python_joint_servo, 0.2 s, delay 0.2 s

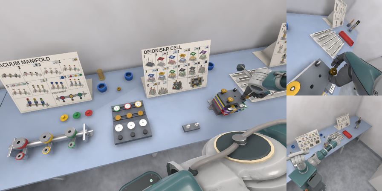R joints 43 105 -92 90 51 -43 111, 225 -715 129, 0 0 -100, -2 -100 0, 30, tips 15 24 125, 24 69 125, 6 70 125, -10 40 66, -22 39 60. Torso joints 803. Base. Head -27 55. Camera 115 -40 714, 51 -25 -82, -45 -89 0
arm.servo_j([0.752, 1.836, -1.601, 1.564, 0.884, -0.749, 1.932])
arm.gripper.move(0.030)
arm.move_thumb(0.015, 0.024, 0.125)
arm.move_index(0.024, 0.069, 0.125)
arm.move_middle(0.006, 0.070, 0.125)
arm.move_ring(-0.010, 0.040, 0.066)
arm.move_little(-0.022, 0.039, 0.060)
torso.move(0.803)
base.move(0.000, 0.000, 0.000)
head.move(-0.468, 0.961)

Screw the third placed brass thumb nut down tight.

arm.servo_j([0.752, 1.835, -1.600, 1.561, 0.893, -0.759, 1.937])
arm.gripper.move(0.018)
arm.move_thumb(0.015, 0.029, 0.124)
arm.move_index(0.024, 0.062, 0.126)
arm.move_middle(0.006, 0.063, 0.125)
arm.move_little(-0.021, 0.039, 0.060)
base.move(0.000, 0.000, 0.001)
